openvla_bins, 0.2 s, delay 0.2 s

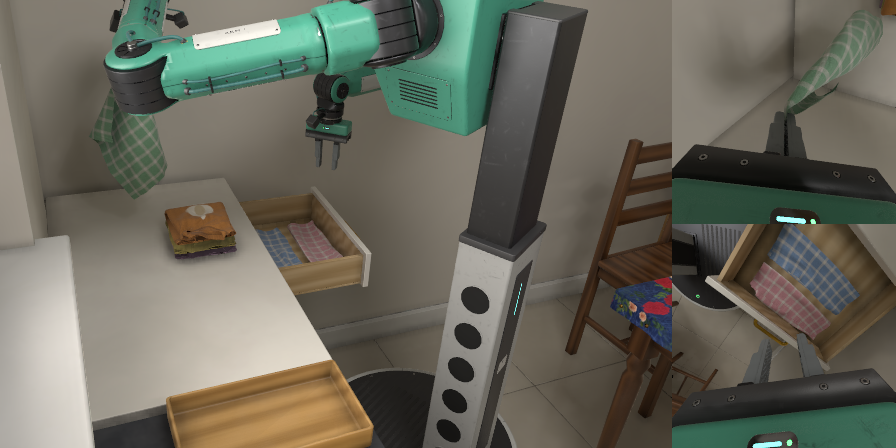R -25 -161 1714, -7 87 49, -95 -20 23, 33. L -482 -374 1451, -52 48 71, 11 86 -50, 2. Base. Camera 1633, 7 -87 -49

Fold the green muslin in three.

128 128 128 128 128 128 76 128 128 128 128 128 128 0 128 128 128
